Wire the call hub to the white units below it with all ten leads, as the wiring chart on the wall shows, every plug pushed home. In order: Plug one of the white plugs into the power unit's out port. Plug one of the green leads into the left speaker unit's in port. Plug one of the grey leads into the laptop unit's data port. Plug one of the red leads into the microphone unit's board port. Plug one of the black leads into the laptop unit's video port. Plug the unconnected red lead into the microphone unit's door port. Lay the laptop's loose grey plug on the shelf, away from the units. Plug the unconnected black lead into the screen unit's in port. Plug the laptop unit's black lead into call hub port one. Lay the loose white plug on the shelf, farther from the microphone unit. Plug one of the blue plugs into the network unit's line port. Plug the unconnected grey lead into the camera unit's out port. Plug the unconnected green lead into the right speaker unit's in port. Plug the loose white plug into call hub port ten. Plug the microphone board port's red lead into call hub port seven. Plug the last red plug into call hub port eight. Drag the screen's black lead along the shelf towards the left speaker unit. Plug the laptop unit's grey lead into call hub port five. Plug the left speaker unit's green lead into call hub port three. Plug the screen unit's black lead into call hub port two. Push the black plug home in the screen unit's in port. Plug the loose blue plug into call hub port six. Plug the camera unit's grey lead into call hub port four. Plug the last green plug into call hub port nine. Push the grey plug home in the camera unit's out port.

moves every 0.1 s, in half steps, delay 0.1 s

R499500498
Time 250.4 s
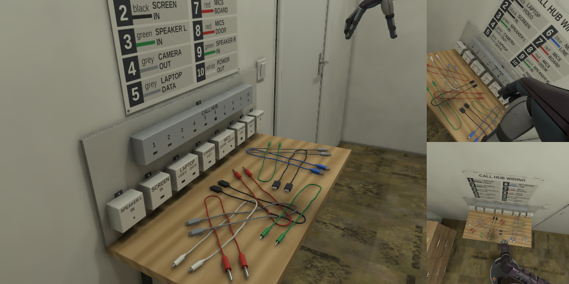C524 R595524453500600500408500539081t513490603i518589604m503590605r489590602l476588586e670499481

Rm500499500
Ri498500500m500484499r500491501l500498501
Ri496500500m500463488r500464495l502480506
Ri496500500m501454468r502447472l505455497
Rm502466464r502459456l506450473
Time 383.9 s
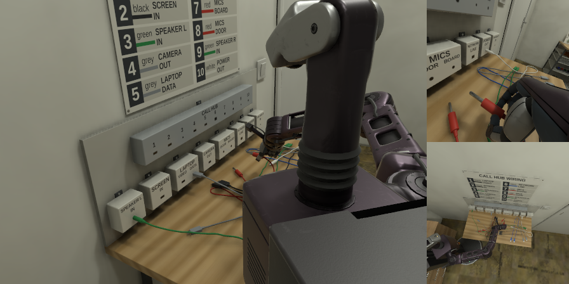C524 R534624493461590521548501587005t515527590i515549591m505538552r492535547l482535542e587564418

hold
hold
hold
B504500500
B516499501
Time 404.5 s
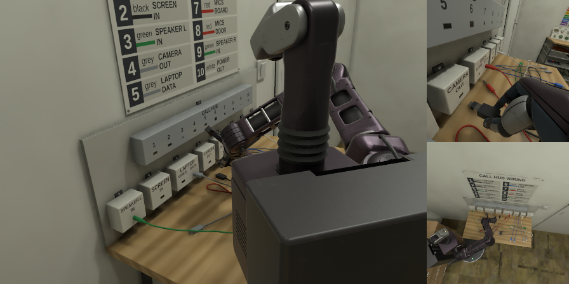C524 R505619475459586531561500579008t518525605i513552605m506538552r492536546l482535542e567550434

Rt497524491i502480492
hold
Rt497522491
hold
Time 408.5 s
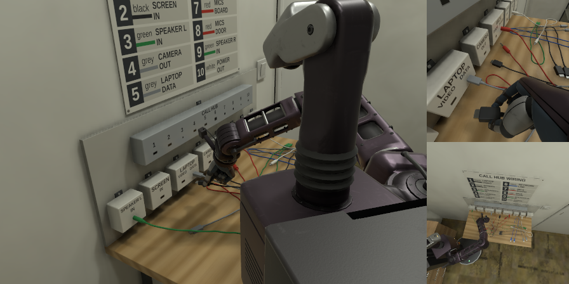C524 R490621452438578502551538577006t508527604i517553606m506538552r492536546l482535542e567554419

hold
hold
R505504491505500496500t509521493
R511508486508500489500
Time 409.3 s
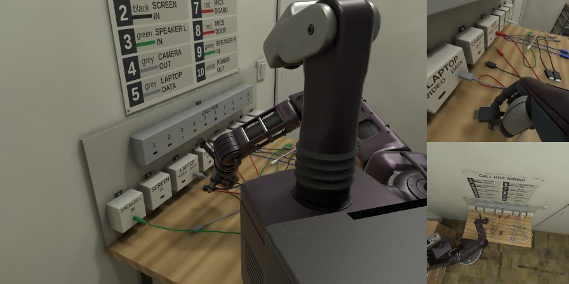C524 R494625449448585512556523580006t508527604i518553606m506538552r492536546l482535542e564553419

R513532481521502474500
R512538483518502478500t509522492
R508538489513502485500
R504536494
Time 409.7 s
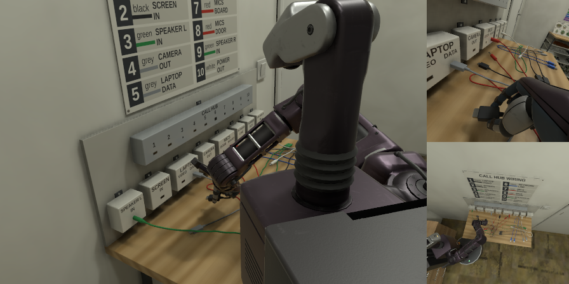C524 R497631446463590524559502581007t511526605i518553606m506538552r492536546l482535542e555554418

R501530497
R499524498
R499520498
R498518496
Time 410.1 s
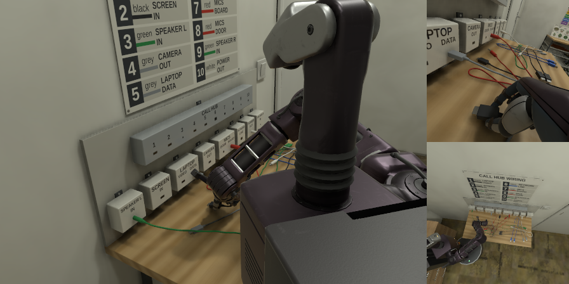C524 R497637446464590526559500581007t513526605i518553606m506538552r492536546l482535542e553559419

R498512496
hold
hold
Rt503518494i499482493
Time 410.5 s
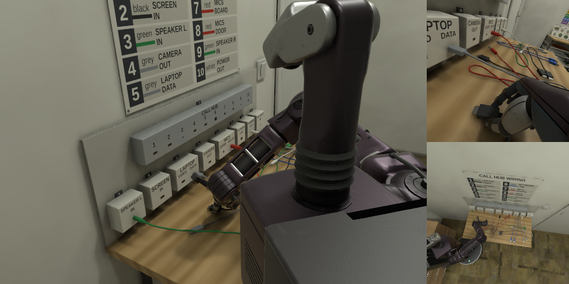C524 R497639446465590526559500581007t514526605i518553606m506538552r492536546l482535542e552561419

Rt501506498i499494498
Rt500499500i500501500
Rt500497500i501503500
Rt500495500i501504500
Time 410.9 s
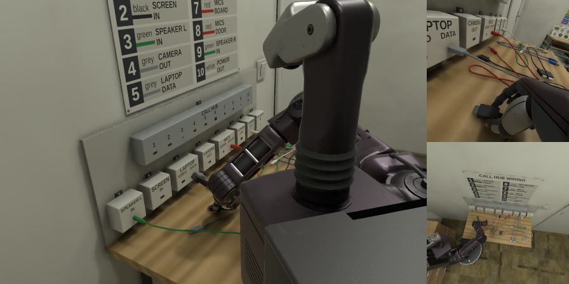C524 R497639446464590526559500581010t514524605i517555606m506538552r492536546l482535542e552561419

Rt500495499i499504499m500499504r500499503l501498502
Rt499496499i497502499m500499505l500498504
Rt499498500m500500506r500498506
R499496498t499501500i497499500m500500505r500499503l500499505
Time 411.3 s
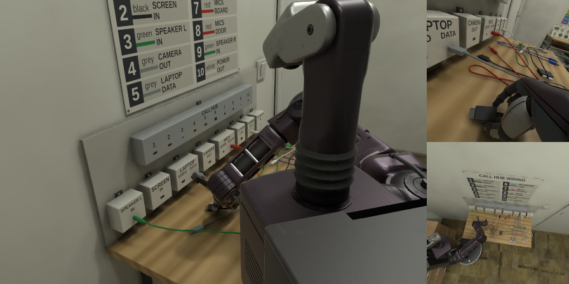C524 R497639446464590526559500581016t513519604i516559605m506537557r492535549l482533545e552561419

R501484497m499500505
R501468497i498499500r500500502l501500503e505474496
R500448500t500501500r500499502e507458492
R499438498r500500502
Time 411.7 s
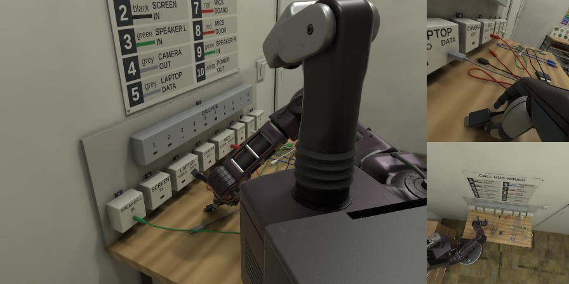C524 R498635446464590526559500581015t512520604i513558605m505537562r492534553l482533549e553558419

R499442498r500500502
R499456498
R500476500
hold
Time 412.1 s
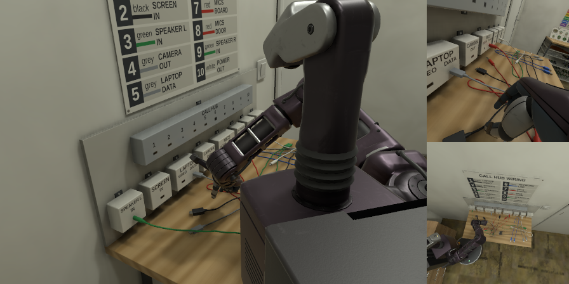C524 R498625446464590526559500581014t512521604i513558605m505537562r492534555l482533550e555550417

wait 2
Rt500499500i500501500
Rt500493501i499509501
R499498498t500482502i499520501
Rt500474500i500526499
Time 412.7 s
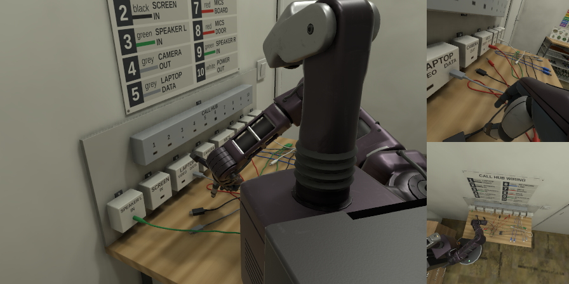C524 R498625446464590526559500581021t512517605i512564606m505537562r492534555l482533550e555550417

Rt501477497i501521497
Rt500486497
hold
hold
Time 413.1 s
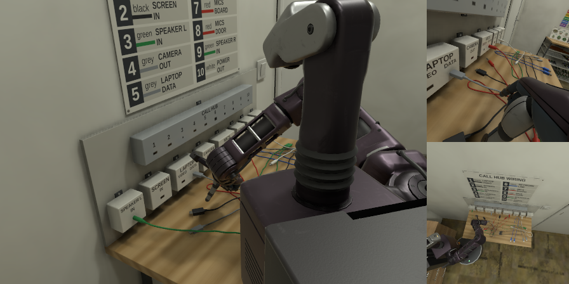C524 R498624446464590526559500581060t513491604i513589604m505537562r492534555l482533550e555550417

hold
R504492494t500508500i499492500
R509484491t500511497i499488497
R511480490t500512493i500488492
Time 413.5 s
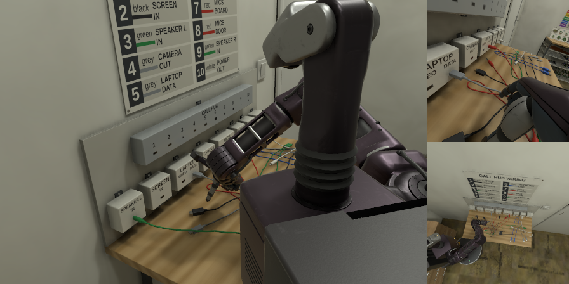C524 R498624446464590526559500581053t512495604i512583605m505537562r492534555l482533550e556549417

R511482490t501513487i501488487
R507488492t501512490i501490491
Rt501511493i501490495
Rt501510498i501490499
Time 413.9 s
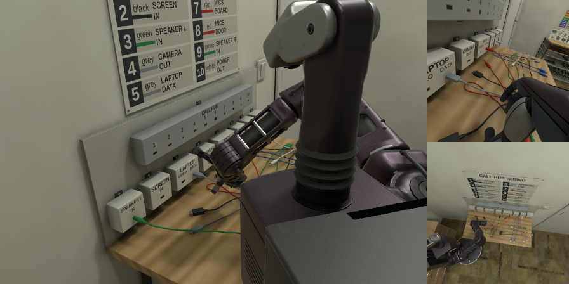C524 R500621444464590526559500581028t514511592i513567592m505537562r492534555l482533550e558546416

Rt500505500i500495500
Ri500496500
hold
Rt500501500
R496502497500496500500t500503499i500499500
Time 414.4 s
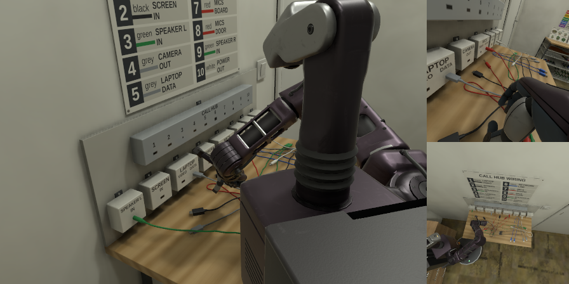C524 R500621444464590526559500581017t514518591i514559592m505537562r492534555l482533550e558546416

R486508493496488500500i501496499e507512506
R474518488487474502500t500499500i500499500e522532514
R464524486482458504500t500502499i500497499e538552520
R458524487481444507500t500501500i499501500e555572523
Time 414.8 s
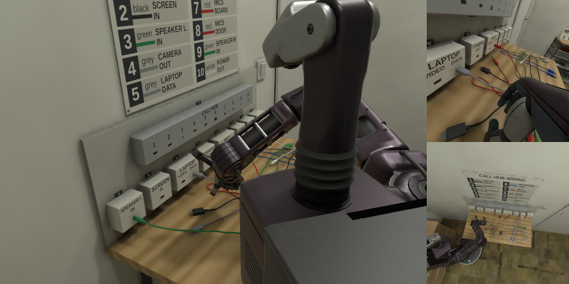C524 R497623442461591516549505587014t514520590i514557591m505537562r492534555l482533550e560549417

R463520491487436510500i500501500e567584519
R472514502495434513500e575592513
R486508513507440514500e575586504
R500504522515448513500
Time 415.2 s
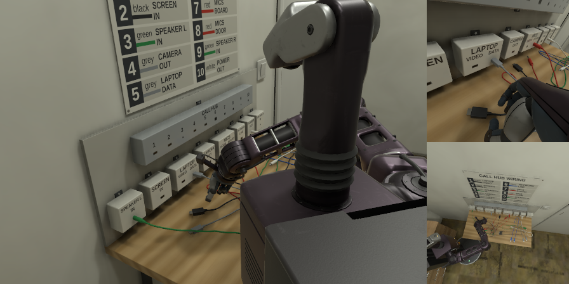C524 R490627441455589493512514598013t514521590i514557591m505537562r492534555l482533550e572565421

R510504526520458510500
R516502524519468507500
R513502514513482505500
R505500506507492501500
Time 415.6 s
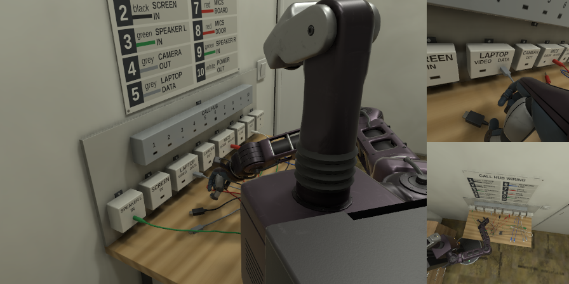C524 R492628446452587488482503598013t514521590i514557591m505537562r492534555l482533550e582572420

hold
hold
hold
hold
R488514497501498502500t500497500i499503500
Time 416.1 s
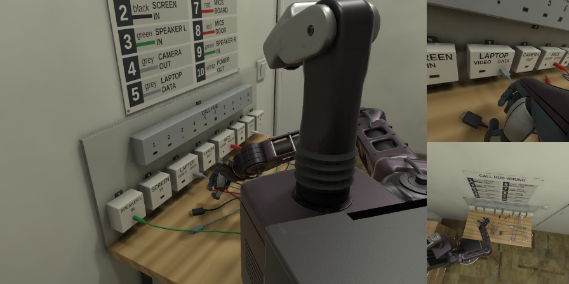C524 R492628447452587489478500598013t514521590i514557591m505537562r492534555l482533550e584573420

R476530496501494502500
R466544494500492500500t500497500
R466546494500492500500i500501500
R473542495500494500500
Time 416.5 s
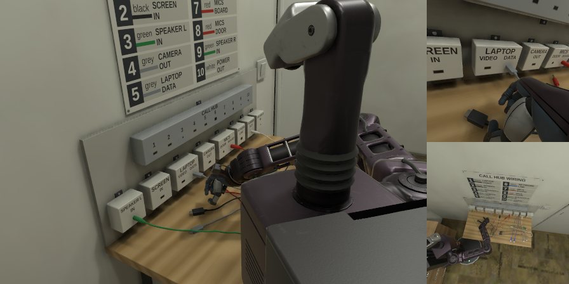C524 R489633446452587488475500597018t514519590i514560591m505537562r492534555l482533550e580577420

R482536495500496500500
R489528496
R496522495
R496512497
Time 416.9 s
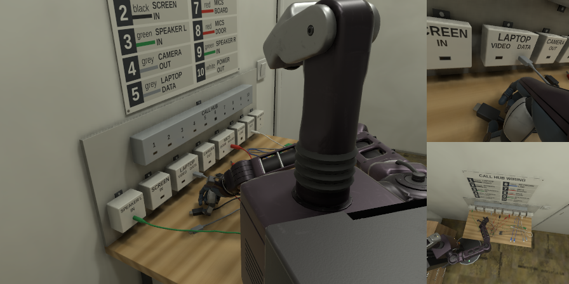C524 R485641446453587486472500596018t514518590i514561591m505537562r492534555l482533550e576582421

hold
hold
hold
Rt501505500i501495500
hold
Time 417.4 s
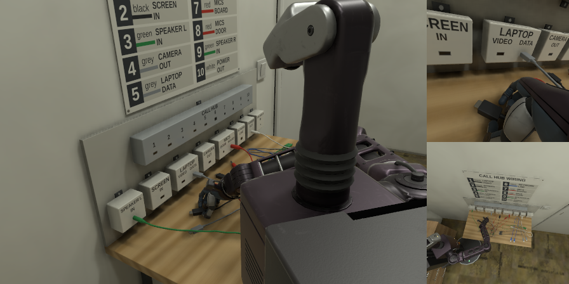C524 R484643446452587486472500596018t514518590i514560591m505537562r492534555l482533550e576584421

Ri500495500
Rt500502500i500495500
Ri500495500
R499500498i500499500
Rt500507497i501492496m500500499r500500499l500500499
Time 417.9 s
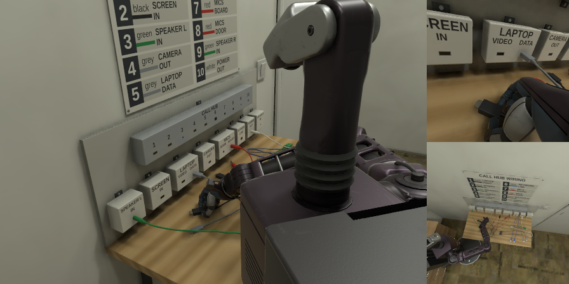C524 R484643446452587486472500596010t514523591i515554592m505537562r492534555l482533550e576584421

Rt501516492i503484490m501500497r500500498l500500498
Rt503522488i505479486r500500497
Rm500500497l501500498
R502486499t504523487i503477484m500500497r500500498l501500498
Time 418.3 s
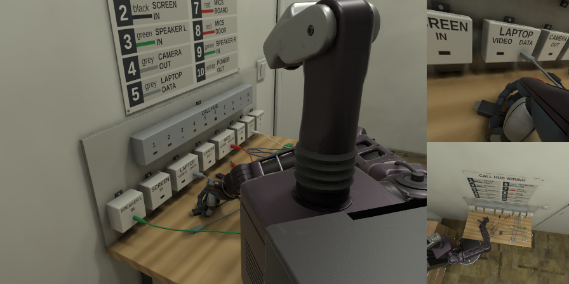C524 R484643446452587486472500596008t514524590i517553591m505537560r492533554l482533549e576584421

R506466499t503524486r500500498
R513436500m500500497r500500498l500500498
R521412503r500500498l500500498
R524410500e529426495
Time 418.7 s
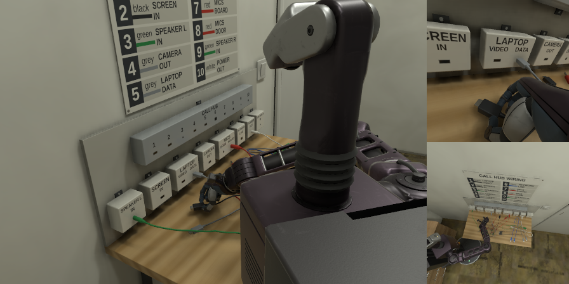C524 R486637446452587486472500596008t516524591i515553592m505537556r492533551l483533546e578579421

R526428494500498500500m500500498r500501498l500501498e530442493
R520456491e523466493
R511480495
Rm500501499r500501499l500501499
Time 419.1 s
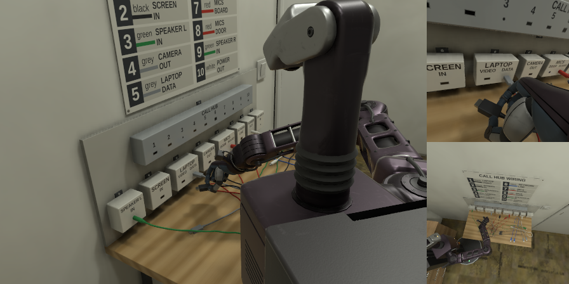C524 R491622446452587486471500596008t516524591i515553592m505537554r492534548l482534544e584568419

hold
hold
hold
R498500496502502499500r499501499
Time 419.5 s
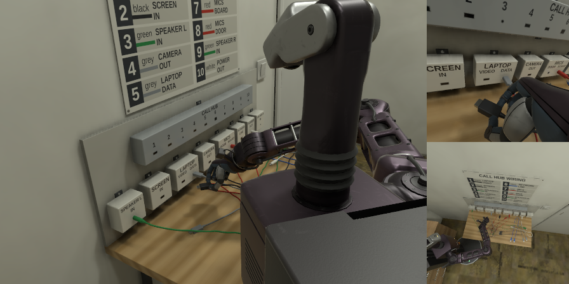C524 R492622446452587486471500596009t516524591i515553592m505538553r492535548l482535543e584567419

R493504494502508499500e492498502
R488510494500518500500e478494504
R486514493500530500500e461486505
R484514494500540500500e447476505
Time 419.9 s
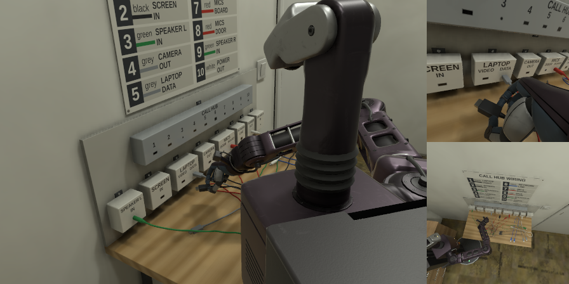C524 R490623445451587490479500598009t516524591i515553592m505538553r491536547l482535543e582567420

R486514498500548500500e433466503
R491512504500556500500e417454497
R497504512503562501500e409444490
R501494517503564501500e407442482
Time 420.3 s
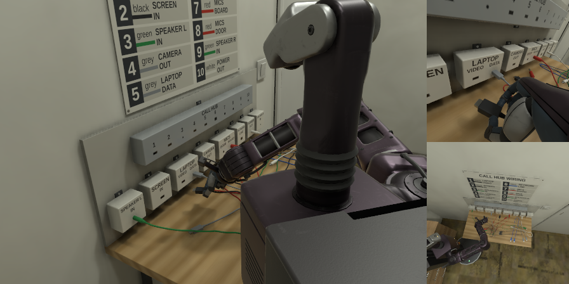C524 R488626447450587507514500599009t516524591i515553592m505538553r491536547l482535543e570561420

R505486520502556499500e423448479
R505486515502542499500e445464482
R504490509500522500500e471482490
hold
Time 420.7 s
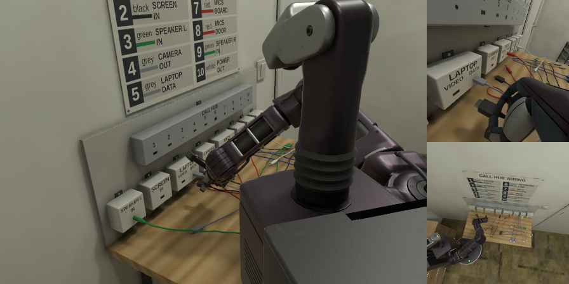C524 R489624451455586525547499589009t516524591i515553592m505538553r491536547l482535543e555551417

R501498497499502498500
hold
R498498496
R496500500
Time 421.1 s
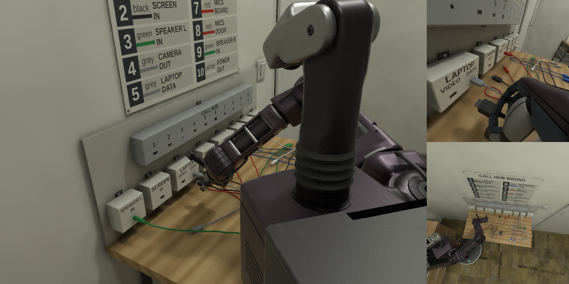C524 R490624451456586525548499588009t516524591i515553592m505538553r491536547l482535543e553550416

R486504504
R477510511502502499500
R466514516502504499500e473534504
R461516521502506499500e474546506
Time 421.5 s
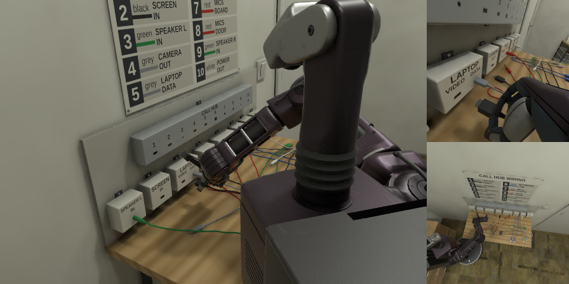C524 R488625452457586525548499587009t516524591i515553592m505538553r491536547l482535543e551551416

R465512519
R472504516
hold
R494498501
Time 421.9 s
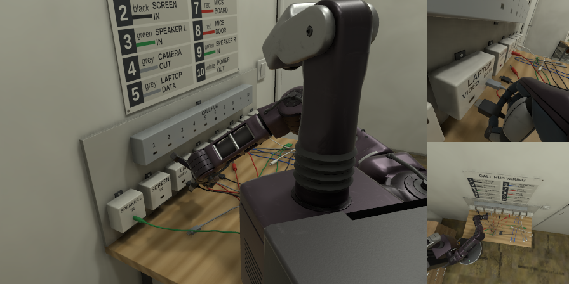C524 R480627457458587527551498586009t516524591i515553592m505538553r491536547l482535543e546558417

hold
hold
hold
R496500500
R491500504498502501500
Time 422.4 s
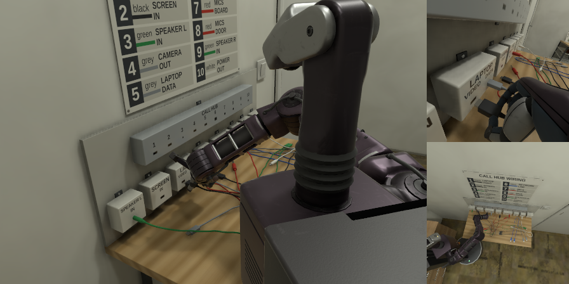C524 R480627457458586527551498586009t516524591i515553592m505538553r491536547l482535543e545559417

R486500507
R486498507
R491498504500500500500
hold
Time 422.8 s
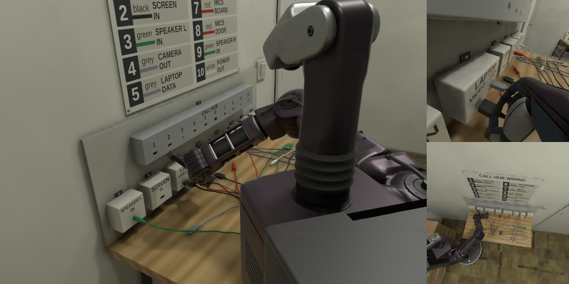C524 R478627458458587526552499586009t515524591i515553592m505538553r491536547l482535543e544560416

hold
R490502502501498506500
R486504507502498513500e512520507
R480502509501500511500e505526506
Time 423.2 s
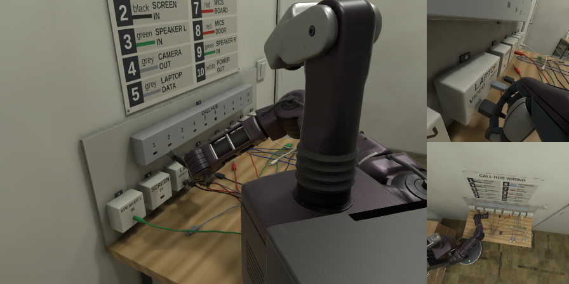C524 R478628459456586526552500586009t515524591i515553592m505538553r491536547l482535543e544560417

R476500509498504505500e496524502
R477498507
hold
R484500503
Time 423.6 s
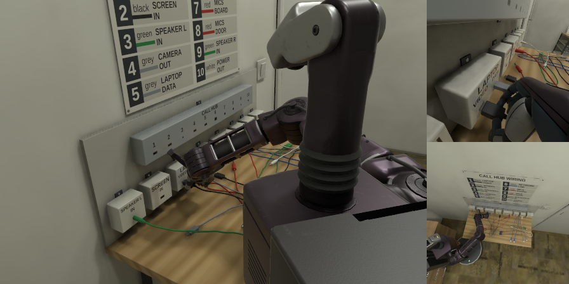C524 R476628460453584527553503585008t511525591i515554592m505538553r491536547l482535543e544565417

hold
hold
hold
R493500499t505518490i504481488
R495500498t501507497i501493497
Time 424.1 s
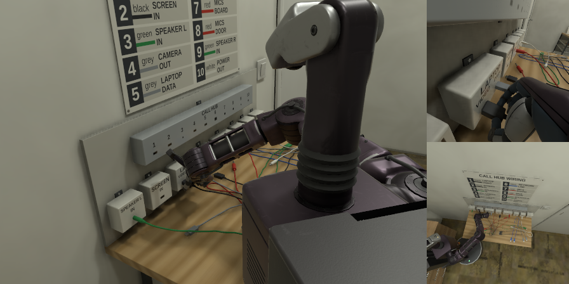C524 R476628460453584527553503585008t511525591i515554592m505538553r491536547l482535543e544565417

R496500497t500499500i500501500
R498500496t499496500i499503500
Rt499494501i499505500
R503500496t500486501i498516499m500499504r500500503l500500502
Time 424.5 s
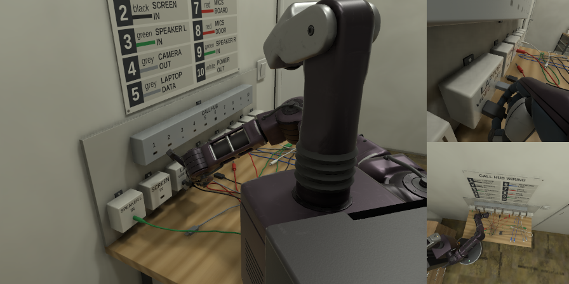C524 R475628460452584526553503585011t511523591i514556593m505538553r491536547l482535543e545564418

R513492490t500483508i498524509m500500505r500499503l500499503
R525484483t501482512i499524512m500500505r500498506l501498505
R541472474t503483511i501513510m500500505r500500503l500499503
R553466466i502505503m500499504r500500503l500500503
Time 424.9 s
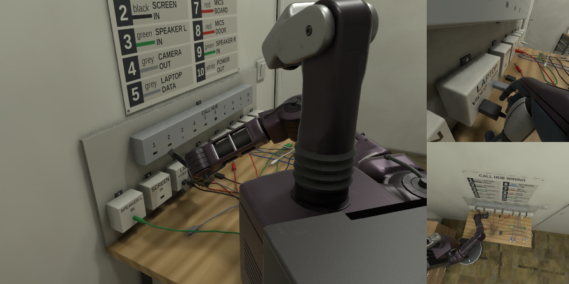C524 R478627458452584526552503585041t511505599i512580602m505537558r491534551l482534546e547563418

R559462461t501495501i501501500
R559462461m500500502r500500502l501499502
R548468466i499500500l500500501
R534478475r500500501l500500501e528466493
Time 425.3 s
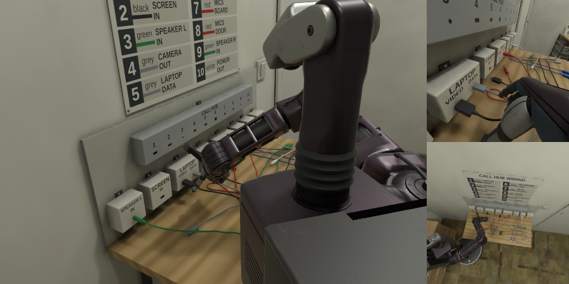C524 R489620452452584527552503585055t513494604i513585605m505536562r491534554l482533549e558555419

R517488485e510474493
Rr500499501
hold
hold
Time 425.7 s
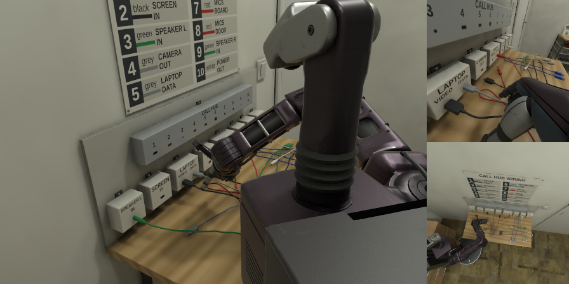C524 R494617448452584526552503585055t512494605i512585605m505537563r491534555l482533550e562550418

hold
B501500500
B508496500
B520489500
B534481500
